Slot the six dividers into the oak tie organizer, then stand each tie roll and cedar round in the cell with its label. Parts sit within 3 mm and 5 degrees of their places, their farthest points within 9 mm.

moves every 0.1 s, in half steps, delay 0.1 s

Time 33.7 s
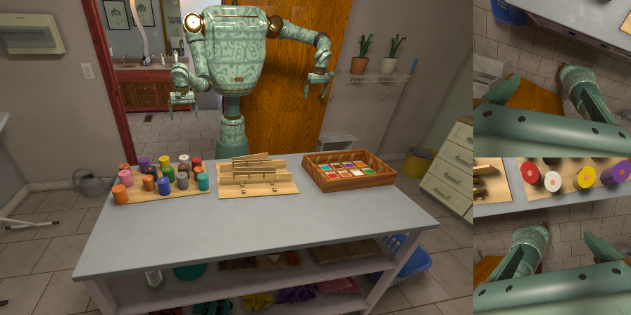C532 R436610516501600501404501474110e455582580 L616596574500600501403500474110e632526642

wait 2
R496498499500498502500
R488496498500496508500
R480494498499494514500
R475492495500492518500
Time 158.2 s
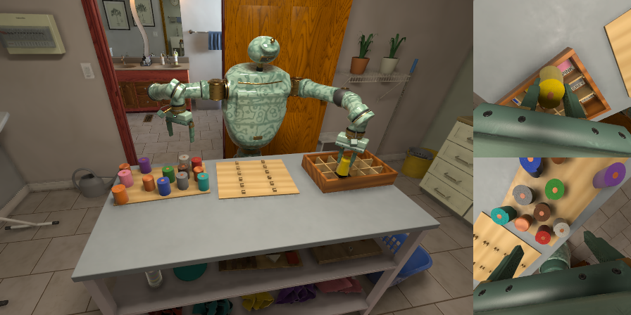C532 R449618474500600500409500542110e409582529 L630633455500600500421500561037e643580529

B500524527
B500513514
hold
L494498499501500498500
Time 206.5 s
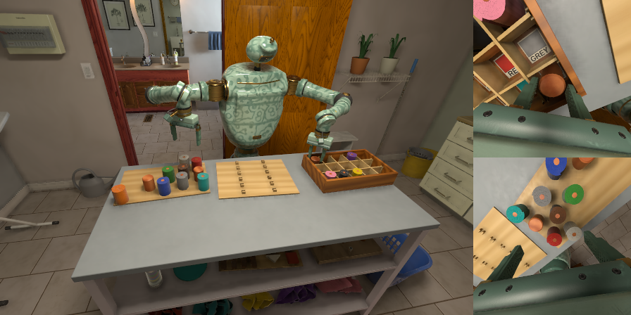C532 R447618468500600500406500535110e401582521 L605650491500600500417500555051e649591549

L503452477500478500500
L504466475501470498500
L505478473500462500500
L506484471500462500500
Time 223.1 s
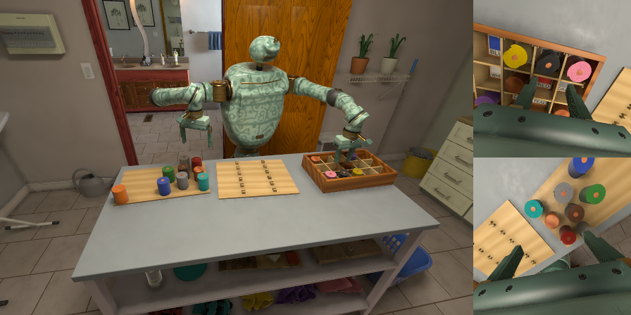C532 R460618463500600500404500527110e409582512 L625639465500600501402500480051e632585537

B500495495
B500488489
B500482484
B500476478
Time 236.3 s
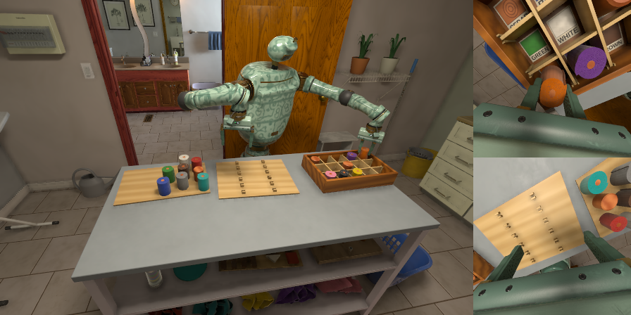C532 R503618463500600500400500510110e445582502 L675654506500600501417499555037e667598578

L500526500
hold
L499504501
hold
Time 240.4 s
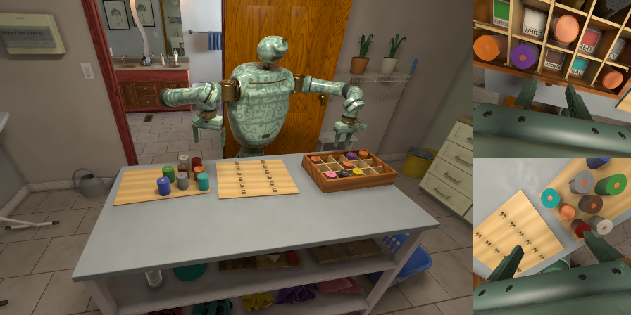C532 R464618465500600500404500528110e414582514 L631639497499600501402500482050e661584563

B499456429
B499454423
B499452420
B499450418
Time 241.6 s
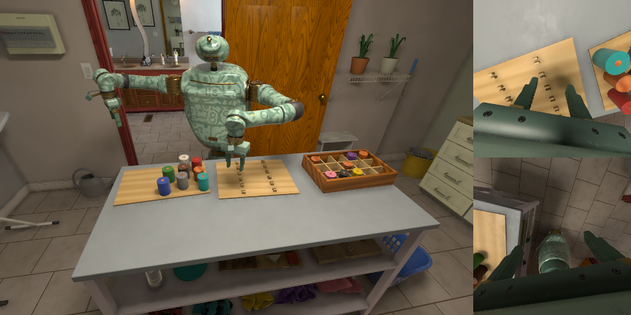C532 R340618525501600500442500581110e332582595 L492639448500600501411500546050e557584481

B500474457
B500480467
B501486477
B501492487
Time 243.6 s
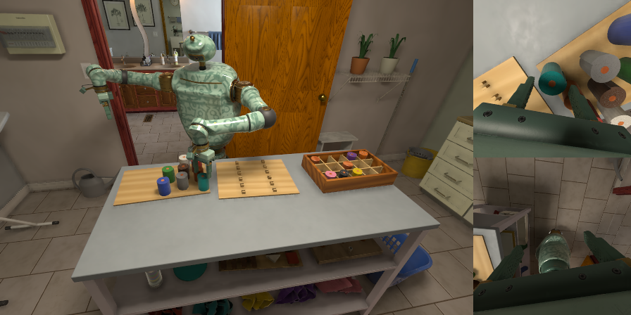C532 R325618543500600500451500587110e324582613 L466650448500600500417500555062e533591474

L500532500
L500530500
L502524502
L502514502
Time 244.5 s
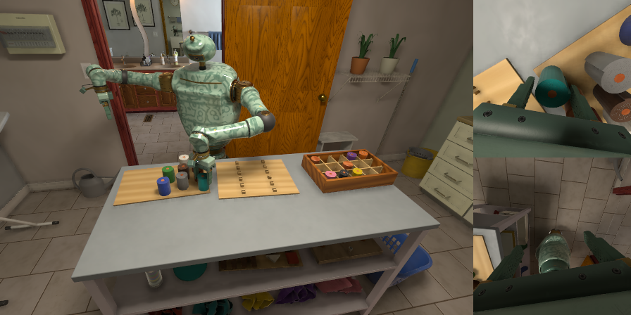C532 R325618543500600500451500587110e324582613 L466657448500600500417500555058e533594475

hold
hold
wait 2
L500478502
L500454502
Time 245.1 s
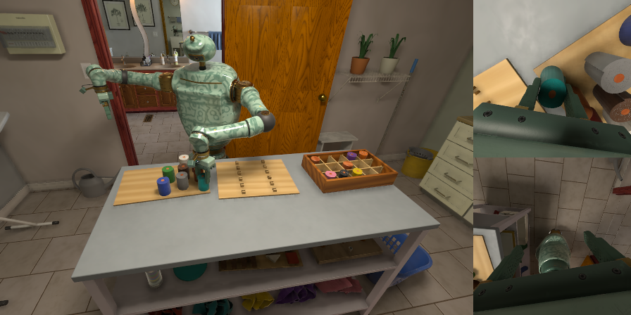C532 R325618543500600500451500587110e324582613 L466657448500600500417500555041e533594475

L500428500
L505414503500502500500
L517416511500512500500
L529428518500522500500
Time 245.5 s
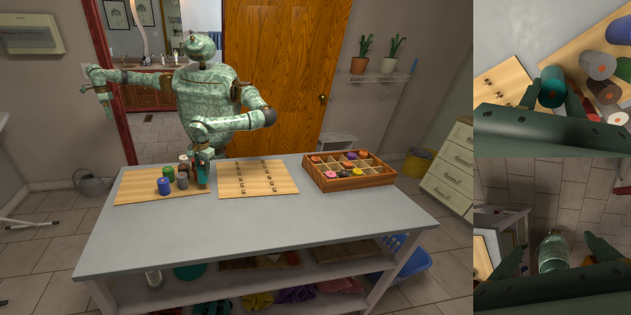C532 R325618543500600500451500587110e324582613 L467642449500600500418500557041e535585475

L538452522502530500500
L545472527502534498500
L547488528502536498500
L548494530500536500500
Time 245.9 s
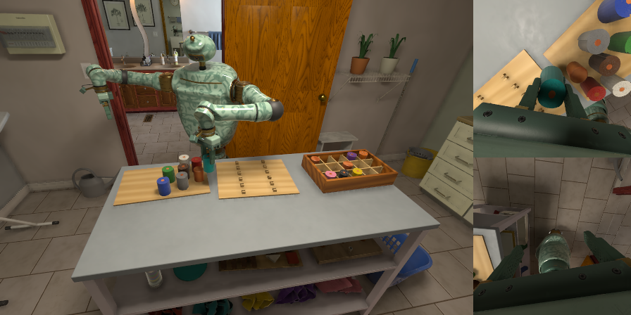C532 R325618543500600500451500587110e324582613 L475633454500600500432500574041e544582478

L550500532500536500500
L552500531502534500500
L545500527502524500500
L536500523500512500500
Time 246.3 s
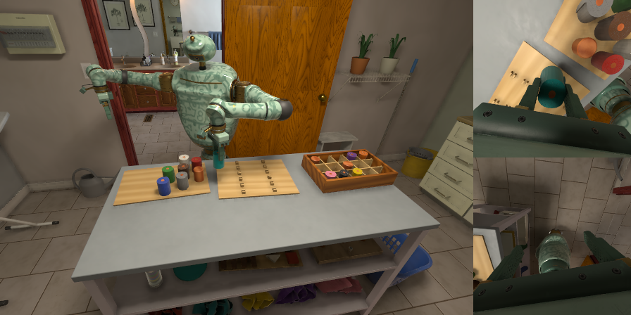C532 R325618543500600500451500587110e324582613 L485632460500600500453500588041e555583484

L521500514500504500500
hold
hold
hold
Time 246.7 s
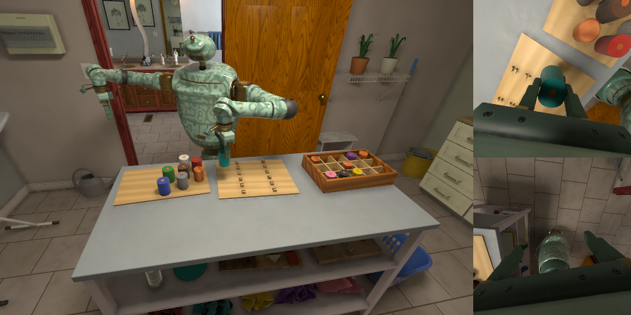C532 R325618543500600500451500587110e324582613 L489632462500600500456500590041e558583486

hold
L500498502
B499505505
B498512513
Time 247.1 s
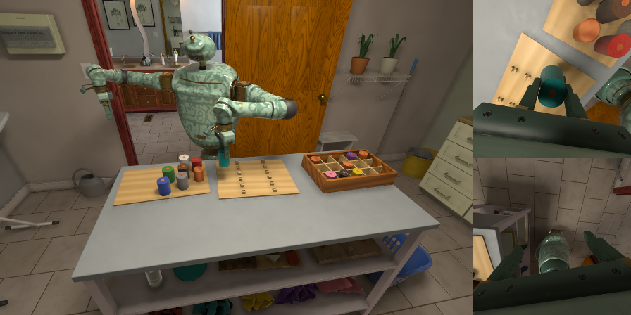C532 R325618542500600500451500587110e324582612 L490632462500600500456500590041e559583486

B497522522
B496530530
B494538537
B492543544
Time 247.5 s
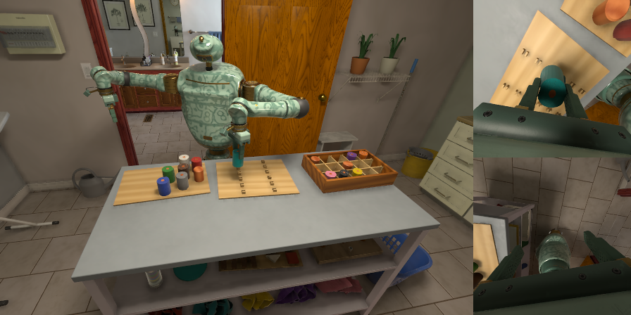C532 R342618528500600500444500583110e335582598 L513632462500600500448500586041e579583492

B491549550
B491553554
B490556557
B490556557
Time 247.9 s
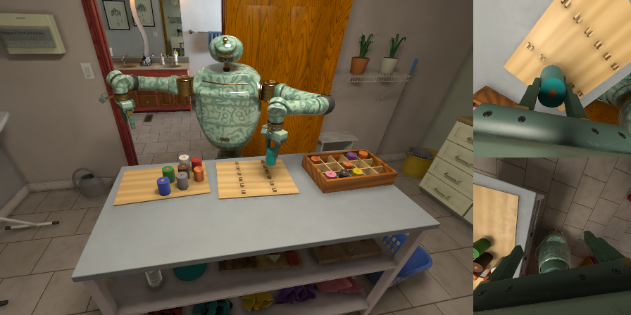C532 R376618506500600500432500573110e357582574 L555632468500600500435500576041e615583508

B490556556
B490554554
B491549551
B492545547
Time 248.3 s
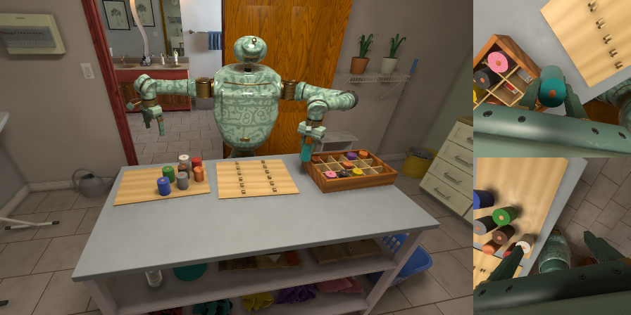C532 R413618490500600500421500561110e384582554 L596632481500600500424500565041e649583530

B493539540
L496498501500500498500 B494533532
L498498501 B496524524
B498515515
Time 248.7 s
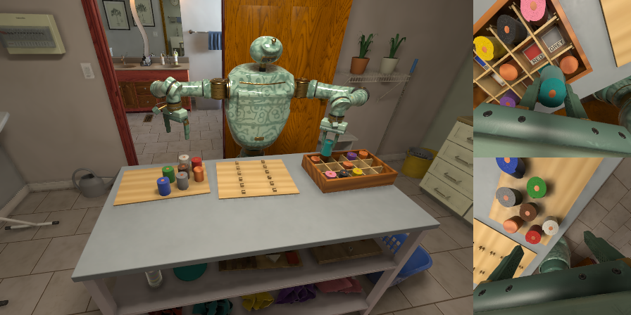C532 R438618483500600500415500553110e402582544 L621632493500600500418500557041e668583546

B500506507
hold
hold
hold
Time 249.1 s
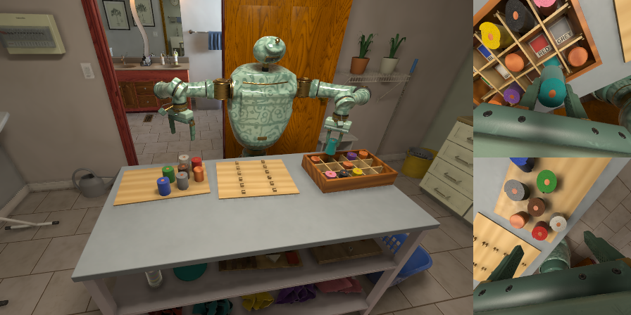C532 R440618482500600500414500552110e405582542 L623632494500600500417500556041e670583548

hold
hold
hold
L499514504
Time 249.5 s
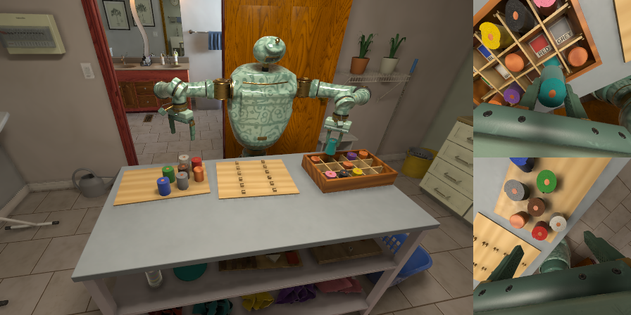C532 R440618482500600500414500552110e405582542 L623632494500600500417500556041e670583548

L500530506
L500546506
L499554504
L499560502
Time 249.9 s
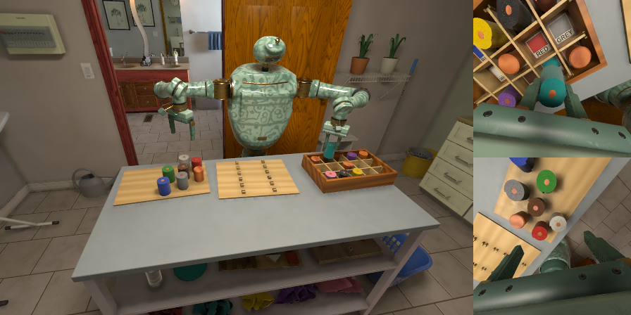C532 R440618482500600500414500552110e404582542 L623641495500600501417500556041e671588549

L500560500
L500554500
L499544502
L499536502
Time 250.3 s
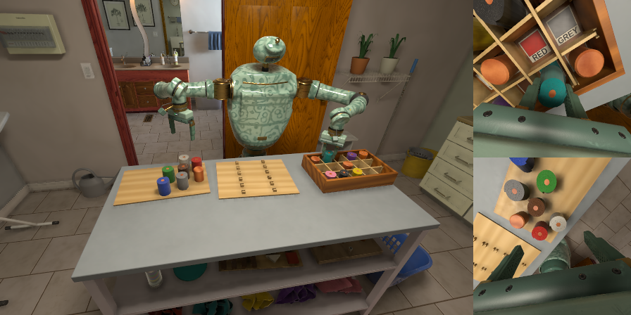C532 R440618482500600500414500552110e404582542 L623653495501600501417500556041e670593549

L499524502
L500512500
hold
hold
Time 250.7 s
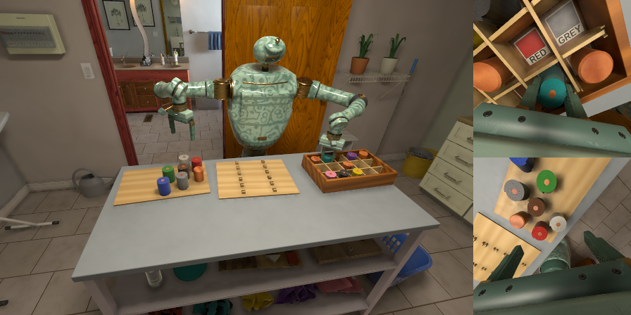C532 R440618482500600500414500552110e404582542 L623657495500600500417500556041e670595549

hold
L501498503500500500509
hold
hold
L500500500
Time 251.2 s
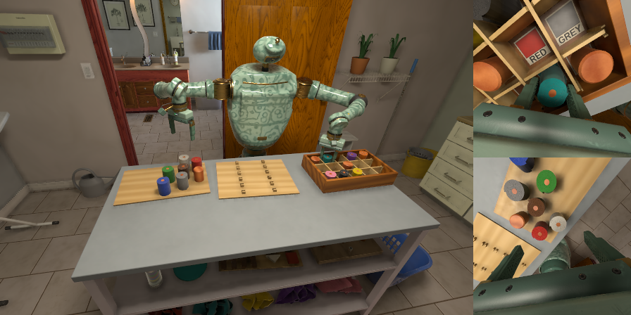C532 R440618482500600500414500552110e405582542 L623657495500600500417500556050e670595549

L500488500
L500464500
L494442498500494500500
L483428493500486500500
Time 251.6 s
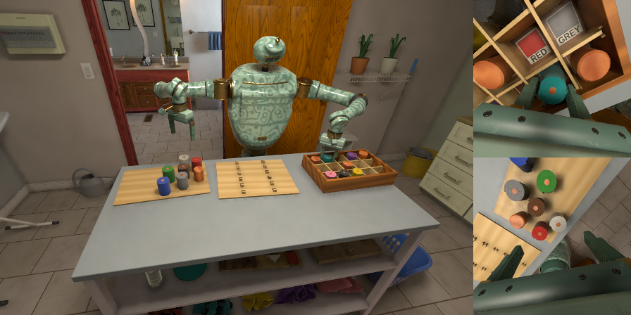C532 R440618482500600500414500552110e405582542 L623652495500600500417500556050e670592549

L469432484500476500500
L455450476500468500500
L444472470500464500500
L439488468500462500500
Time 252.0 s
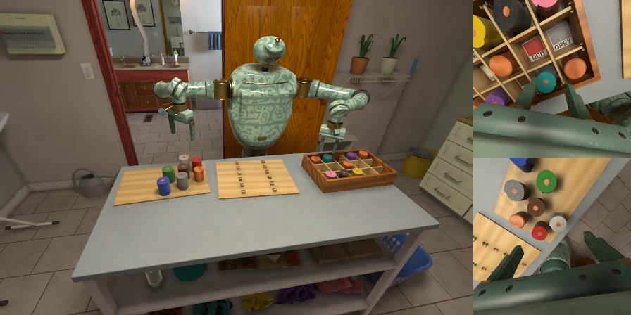C532 R440618482500600500414500552110e405582542 L615640491500600500408500539050e666586540

L439496468500462500500
L437498468500464500500
L442500471500472500500
L451500476499482502500
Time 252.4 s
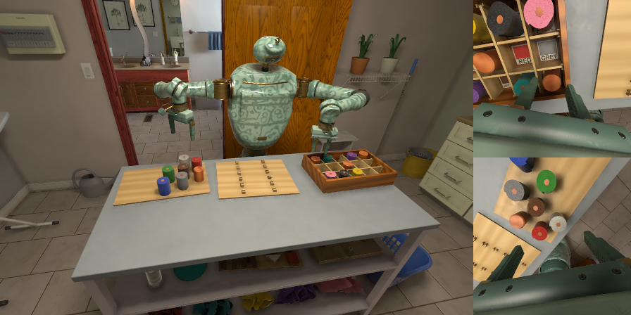C532 R440618482500600500414500552110e405582542 L602639484501600501401501513050e657583528

L467498484499492502500
hold
L498500499
hold
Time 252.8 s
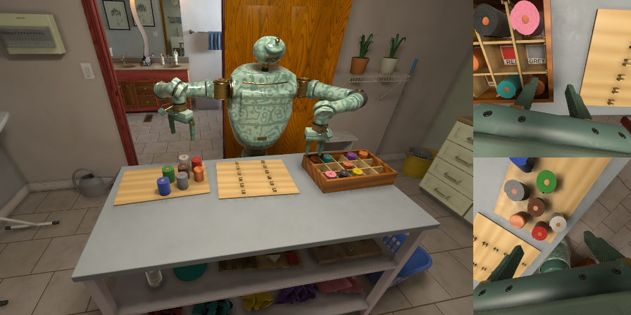C532 R440618482500600500414500552110e405582542 L596639481500600501400500507050e654582525

hold
B500498498
B501491491
B502481481
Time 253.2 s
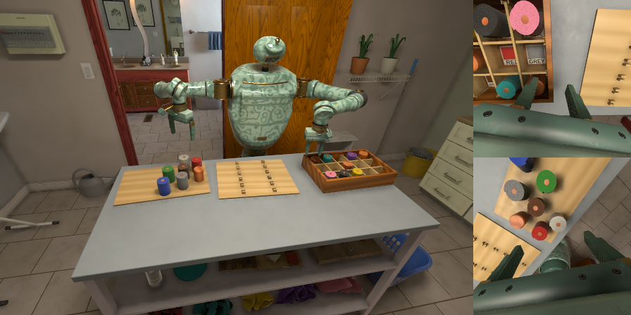C532 R439618482500600500415500552110e403582543 L595639481500600501400500508050e652583523

B503471471
B504462462
B505455455
B505449449
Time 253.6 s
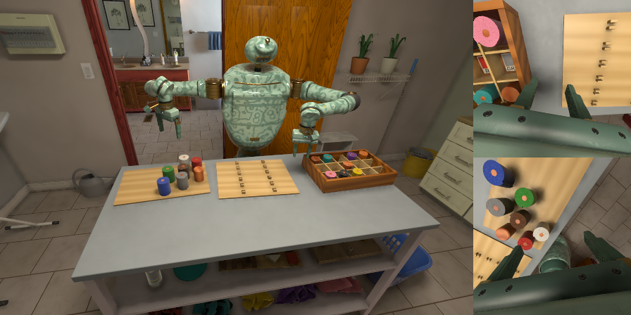C532 R416618489500600500420500560110e383582554 L571639472500600501401500517050e629583507

B505445444
B505442441
B505440439
B504439439
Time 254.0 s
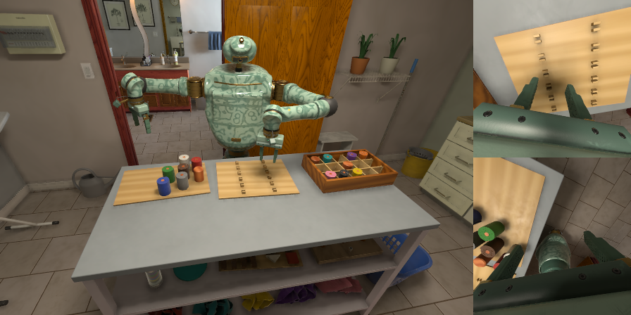C532 R377618505500600500431500573110e355582576 L527639463500600501406500533050e588583488

B504443442
B504448447
B505454453
B504460460
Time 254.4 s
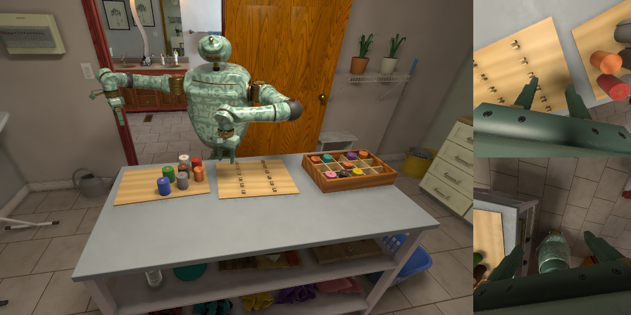C532 R341618529500600500444500583110e332582601 L482639462501600501413500549050e549583476

B503469469
B502478478
L504498501 B502488488
hold
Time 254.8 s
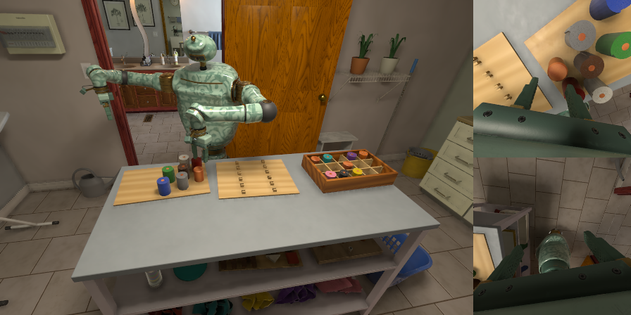C532 R324618543501600500452500587110e324582613 L459639464501600500417501556050e531583473

hold
hold
hold
hold
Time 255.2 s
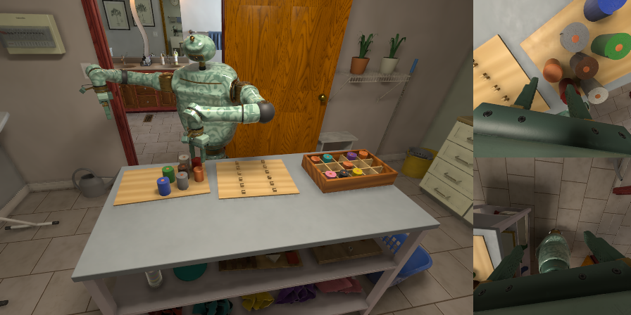C532 R325618543500600500452500588110e324582613 L459639464501600501417500556050e531583473

hold
hold
hold
hold
L500512500500500500508
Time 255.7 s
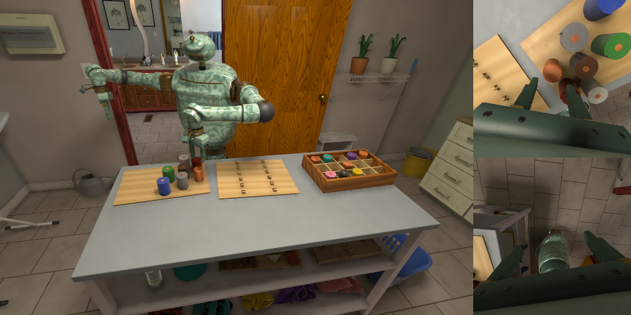C532 R324618543500600500452500588110e324582613 L459639464501600501417500556050e531583473

L498524498
L498526498498498500500
L500522500
L500514500
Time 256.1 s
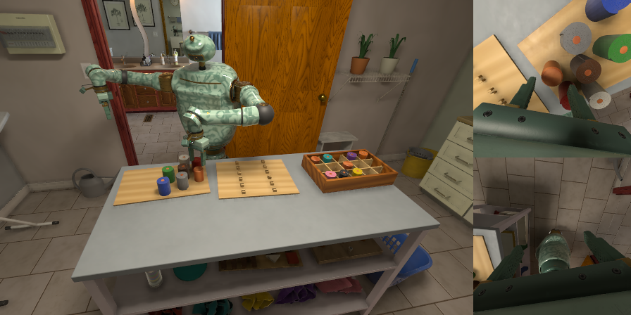C532 R324618543500600500452500588110e324582613 L459644464501600500417500555058e530586473

L500504500
hold
hold
L502510502500502500500
L502522502
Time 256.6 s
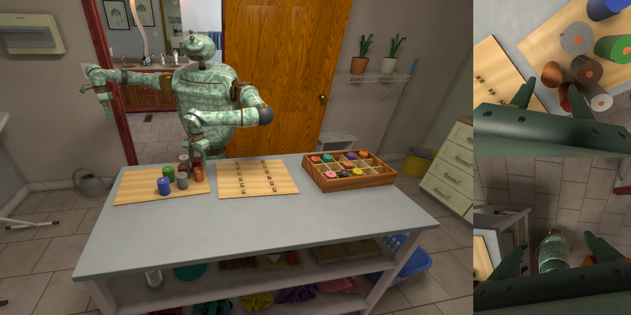C532 R324618543500600500452500588110e324582613 L459645463501600500417501556058e530587473

L500530500
L500532500500500502500
L500530502
L500524502
